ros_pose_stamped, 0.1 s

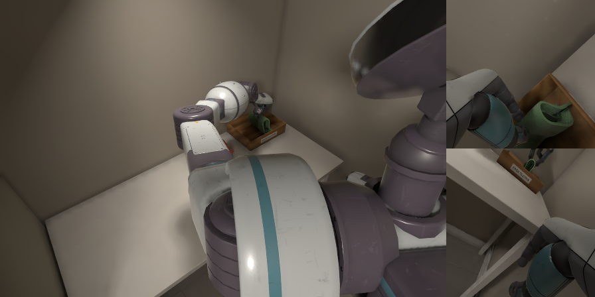R 539 -330 740, 20 -4 -98, 90 39 17, 16, tips 21 33 154, 23 84 155, 9 54 93. L 957 1 880, 27 6 -96, -54 83 -10, 0, tips 21 -44 153, 25 -69 155, 9 -56 78. Base. Camera -158 256 1701, 73 -4 -68, -7 -100 -2
right_pose: {position: {x: 0.5392, y: -0.3305, z: 0.7399}, orientation: {x: 0.549, y: 0.829, z: 0.040, w: 0.093}}
right_gripper: {position: 0.0163}
right_thumb: {thumb_x: 0.0215, thumb_y: 0.0325, thumb_z: 0.1536}
right_index: {index_x: 0.0229, index_y: 0.0844, index_z: 0.1550}
right_middle: {middle_x: 0.0085, middle_y: 0.0540, middle_z: 0.0930}
left_pose: {position: {x: 0.9571, y: 0.0006, z: 0.8799}, orientation: {x: -0.287, y: 0.948, z: -0.009, w: 0.139}}
left_gripper: {position: 0.0000}
left_thumb: {thumb_x: 0.0214, thumb_y: -0.0440, thumb_z: 0.1530}
left_index: {index_x: 0.0246, index_y: -0.0692, index_z: 0.1547}
left_middle: {middle_x: 0.0089, middle_y: -0.0560, middle_z: 0.0784}
base: {forward: 0.0000, left: 0.0000, turn_left: 0.000}

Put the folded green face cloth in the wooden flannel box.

right_pose: {position: {x: 0.5392, y: -0.3306, z: 0.7400}, orientation: {x: 0.549, y: 0.829, z: 0.040, w: 0.093}}
right_gripper: {position: 0.0164}
right_thumb: {thumb_x: 0.0217, thumb_y: 0.0325, thumb_z: 0.1537}
right_index: {index_x: 0.0235, index_y: 0.0853, index_z: 0.1555}
right_middle: {middle_x: 0.0085, middle_y: 0.0540, middle_z: 0.0931}
left_pose: {position: {x: 0.9509, y: 0.0088, z: 0.8733}, orientation: {x: -0.286, y: 0.949, z: 0.000, w: 0.135}}
left_thumb: {thumb_x: 0.0238, thumb_y: -0.0681, thumb_z: 0.1441}
left_index: {index_x: 0.0290, index_y: -0.0454, index_z: 0.1444}
left_middle: {middle_x: 0.0089, middle_y: -0.0553, middle_z: 0.0787}
base: {forward: -0.0001, left: 0.0000, turn_left: 0.000}
